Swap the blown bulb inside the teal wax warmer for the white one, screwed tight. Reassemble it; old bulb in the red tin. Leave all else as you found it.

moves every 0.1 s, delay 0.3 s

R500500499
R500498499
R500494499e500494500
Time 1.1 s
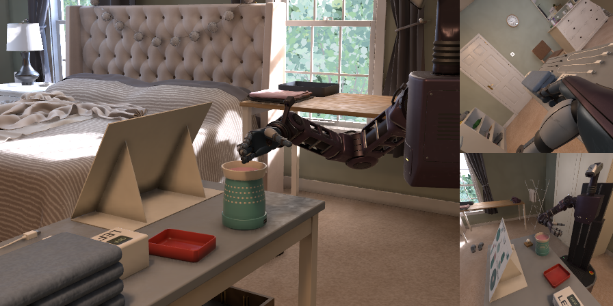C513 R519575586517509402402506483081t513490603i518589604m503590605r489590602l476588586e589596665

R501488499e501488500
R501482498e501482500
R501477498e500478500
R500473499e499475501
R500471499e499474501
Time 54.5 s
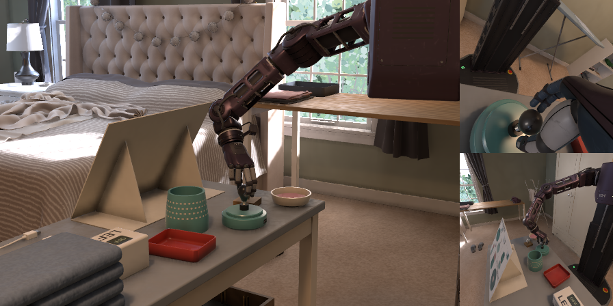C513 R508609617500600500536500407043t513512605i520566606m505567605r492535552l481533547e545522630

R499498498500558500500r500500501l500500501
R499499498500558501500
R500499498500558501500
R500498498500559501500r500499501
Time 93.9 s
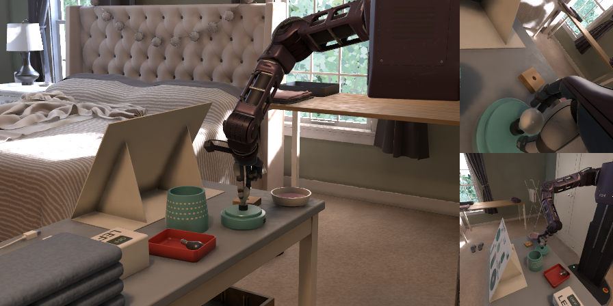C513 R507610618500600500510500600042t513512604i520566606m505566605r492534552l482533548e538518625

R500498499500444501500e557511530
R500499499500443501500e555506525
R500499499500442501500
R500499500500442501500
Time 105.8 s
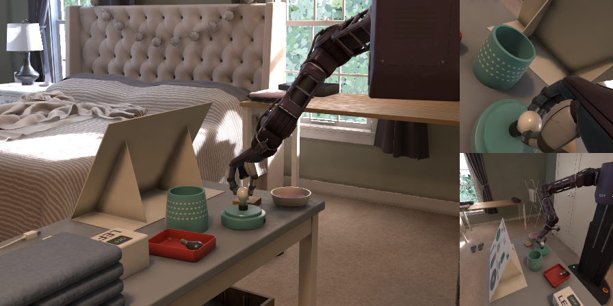C513 R507610618500600500422500562023t511519604i520555605m504555604r492535547l482535543e565523641

R501503497501557499500e442477466
R501502498501554499500t508529489i497483494r499501499e455483468
R501502498501537499500
Rt513529489i497484494
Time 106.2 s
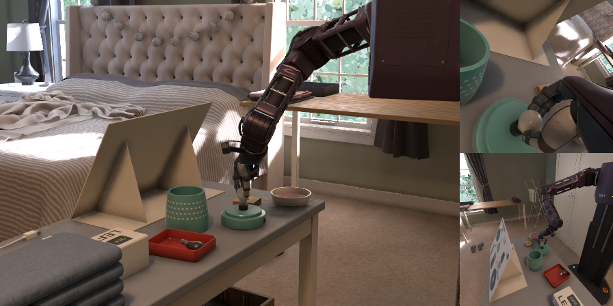C513 R507610618500600499486501599023t510521604i520556605m504556604r492535547l482535543e550524632

hold
Rt518529489m500484494
R502502497
Rt516528490i498487495m500486494
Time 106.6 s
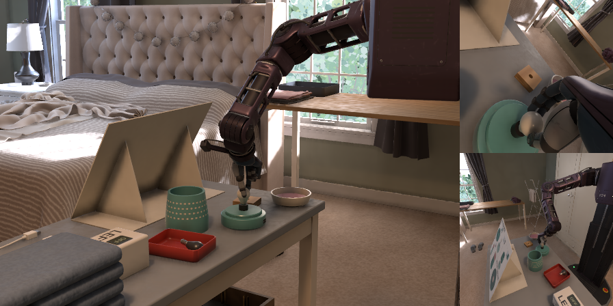C513 R507610618500600501527499596022t503521603i520554605m504557604r491536547l482535543e538520624

Rt508513498i499494498m500493498
Rt500499500i500501500m499500500
Rt500497500i499503500m499502500
Rt500496500i499504500m499504500
Rt504491500i500509500m500509500r500500501l500499502
Rt507492501i499510500m501510500r500498505l500499504
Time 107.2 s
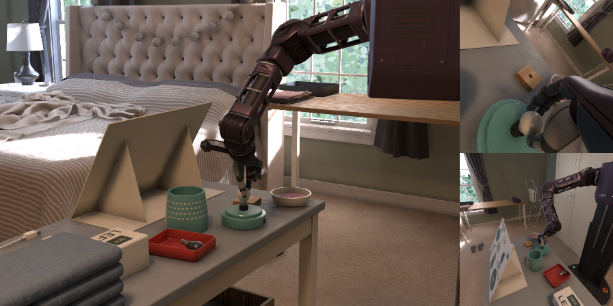C513 R507610618501600501527499596025t503520603i521555605m505558605r491536547l482535543e538520624

Rt507496501m501504500r500499504
Rt505500501i499503500
R501497499500496500500t503501501r500498503l501499503e499494501
R501494499500489500500i500499501
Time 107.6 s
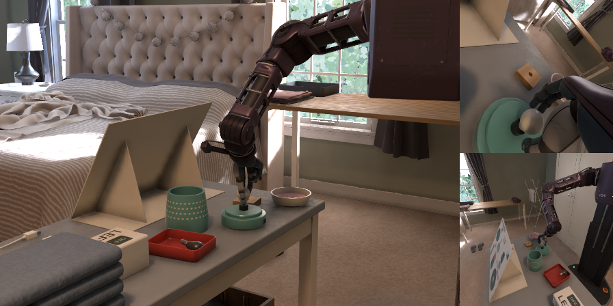C513 R507611618501600500527500596042t508512603i520565605m505568605r491535550l482534545e538520624

R500491499500483500500r500499503
R500489499500480500500l500500502
R501489499500479500500t501500500
R501489499500479500500t501502500i500497500m500498501r500501501
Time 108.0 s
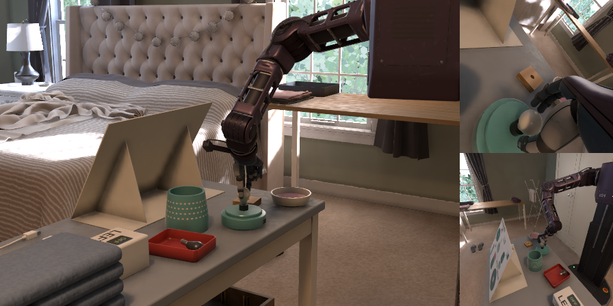C513 R507609617501600500518500598042t512512605i520567605m505566605r491533553l482533549e538518625

R500490499500479501500t501505500i500495500m500496501e506487508
R498490499500478501500t500505500i500494500m500495500r500500501e505485507
R494492497501475503500t500505500i500495500m500494500e511495510
R489495496503471505500t500502500i500498500m500498500e518505514
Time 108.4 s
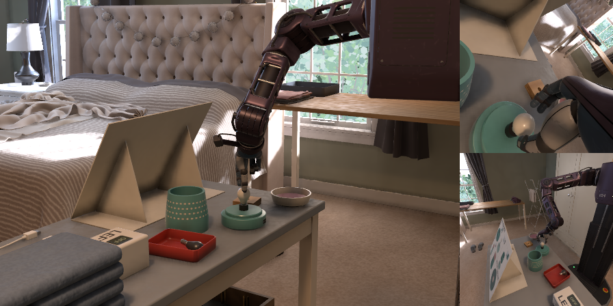C513 R507605618501600500490500600040t513513605i520565606m505565605r491534555l482533550e540514628

R485497496504468507500t501510498i500494499m500495499r500500499l500500499e525513517
R484497496504466507500t500502499i500498499m500498499r500501500l501500500e530516518
R483496497504465508500t501511497i500494498m500494498r500500499l501500499e533516518
R482496496504464508500t499497501i500502500m500501500r500500501l501500500e533515516
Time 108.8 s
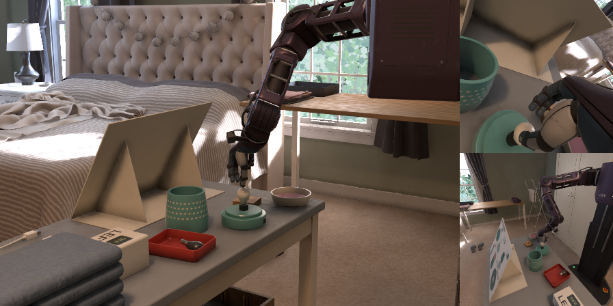C513 R504602617496600502455496589029t513518605i520560606m505560606r491534555l482533550e544511632

R482497496504464509500e533514514
R482497497504464509500m500503501e527508511
R482496498504464509500
R481496497504465508500
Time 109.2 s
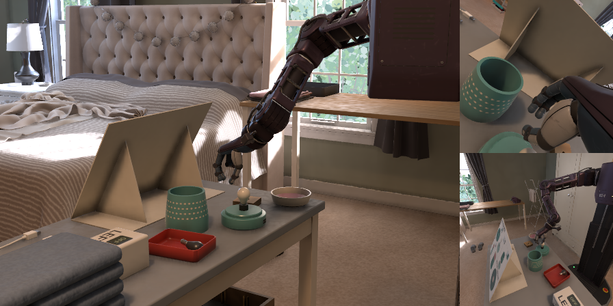C513 R496601616485599503420486558020t513524603i520556605m505557604r492534555l482533550e556517638

R482497497504466508500
R484498498504468507500
R488498498503474506500
R491498499502481504500
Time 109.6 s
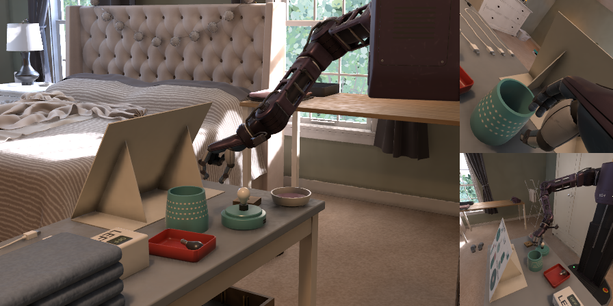C513 R488600615474596499404474514026t512520605i520558605m505559605r492534556l483533550e563519641

R495499499501489502500
hold
hold
hold
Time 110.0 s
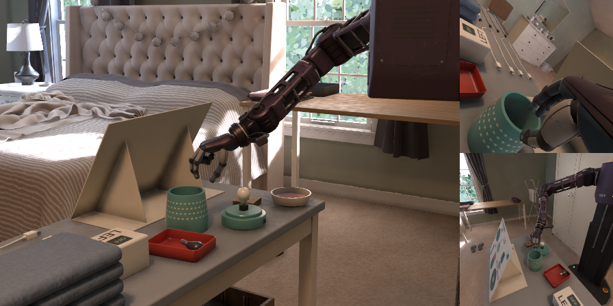C513 R484599614468595493407468481026t512520605i520558605m505559605r492534556l483533550e566522641

R501508499
R501517498
R501524498500500501500
R501525498t500501500
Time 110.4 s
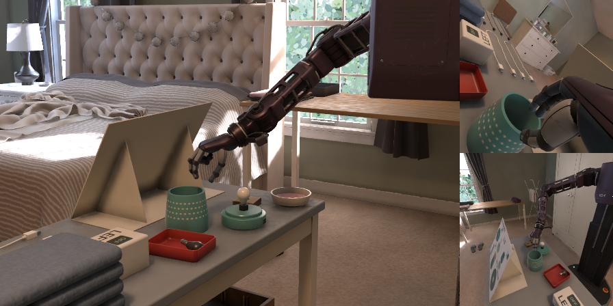C513 R483599614468594493408467479026t512520605i520558605m505559605r492534556l483533550e567523641

R502524498t501507499i500498500m500498500r500500499
R502519497t500503500m500497500r500500499
R501511498t501508498i500497499m500497499
Rt500499500i500501500m500501500r500500501
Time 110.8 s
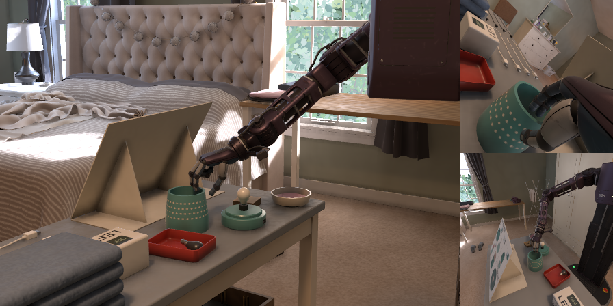C513 R484609614468594492408467479026t512520605i520558605m505559605r492534556l483533550e569532638

R500500499i500500501m500500501
Rt499501501i500498501m500497501
Ri500496500
Ri500494500m500494500
